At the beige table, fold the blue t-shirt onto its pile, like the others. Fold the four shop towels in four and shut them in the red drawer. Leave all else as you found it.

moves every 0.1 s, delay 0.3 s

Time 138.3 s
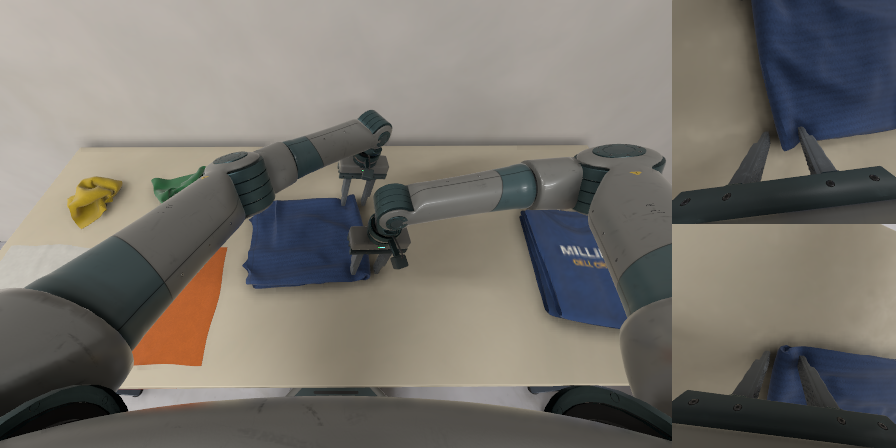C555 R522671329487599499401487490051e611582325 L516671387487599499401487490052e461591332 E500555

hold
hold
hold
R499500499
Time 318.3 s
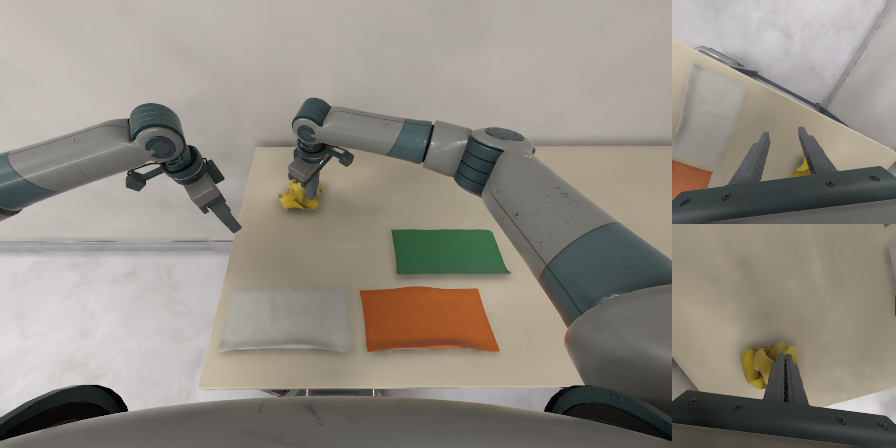C555 R485652379491599512447505415002e570581337 L440638346513599508442501582054e359575295 E500555

R508439493508486497500 L498493514509510485500
R508440493508486497500 L499494513508509485503
R508440493508486498500 L500493513507508486500
R508440492508486499500 L500493512507508486503
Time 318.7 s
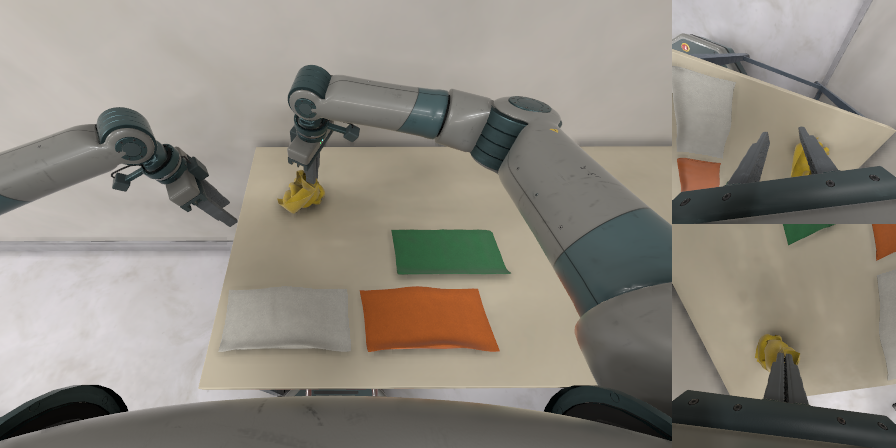C555 R488633378493598518459514410002e574570340 L438637351530594515453501588054e353574286 E500555

R508439491509486499500e516462500 L501493511506507486500
R508439491510486499500 L501493511506507486500
R508439490511486499500 L502493510506507487500
R508440490511486499500 L502493509505507487500
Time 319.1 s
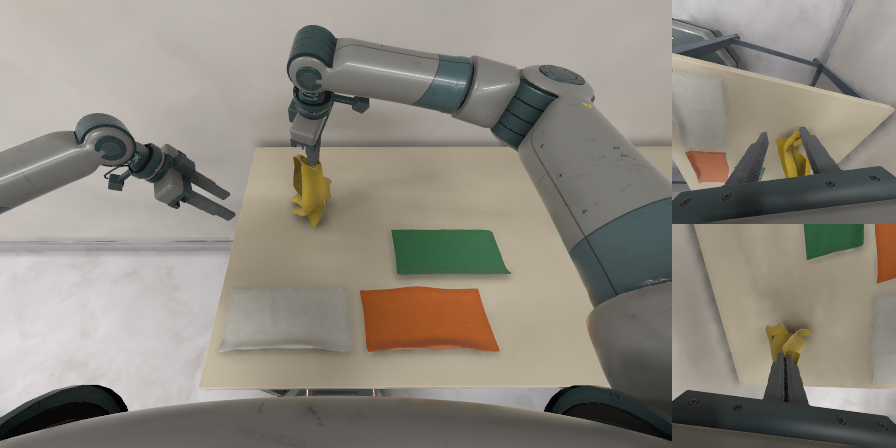C555 R490615376492596526473523406002e578559340 L438635355545587518461501592058e350574280 E500555

R508445490510486499500 L503494508504506488500
R507451491509488500500 L504495507503505489500
R506462493507490500500 L504495506503503492500
R504471494506493500500 L503497503502502494500
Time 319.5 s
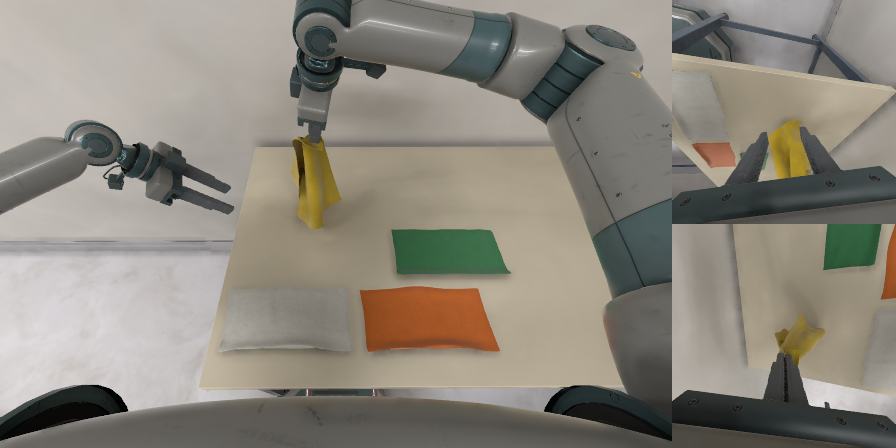C555 R492597373488593535487533407002e583547340 L438633359559579519469500595058e349575276 E500555

R503482496504495500500 L502497501
hold
hold
hold
